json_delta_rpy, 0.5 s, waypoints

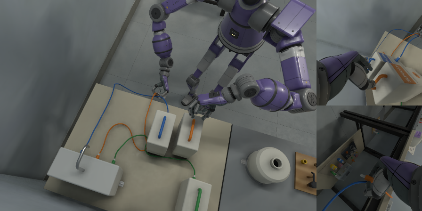R 483 -156 681, 94 -12 -33, 4 97 -24, 7, tips 18 31 106, 18 62 108, 6 43 74, -10 41 66. L 571 152 1055, 51 15 -84, -45 89 -11, 31, tips 15 -24 124, 24 -70 126, 6 -69 125, -10 -40 66. Base. Camera 942 205 1840, -34 -24 -91, -67 74 5

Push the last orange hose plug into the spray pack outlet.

{"right": {"position": {"x": 0.1, "y": 0.0, "z": 0.1}, "grip": 0.00, "thumb": {"thumb_x": 1.4, "thumb_y": 14.7, "thumb_z": -7.1}, "index": {"index_x": 3.1, "index_y": -16.7, "index_z": -8.9}, "middle": {"middle_x": 0.0, "middle_y": 0.0, "middle_z": -2.5}, "ring": {"ring_x": 0.0, "ring_y": 0.0, "ring_z": -2.5}}, "left": {"thumb": {"thumb_x": -0.2, "thumb_y": 0.4, "thumb_z": 0.6}, "index": {"index_x": 0.1, "index_y": -0.2, "index_z": 0.0}, "middle": {"middle_x": 0.0, "middle_y": -0.2, "middle_z": 0.1}, "ring": {"ring_x": 0.0, "ring_y": 0.0, "ring_z": 0.1}}, "base": {"forward": 0.0, "left": -0.1, "turn_left": 0.0}}
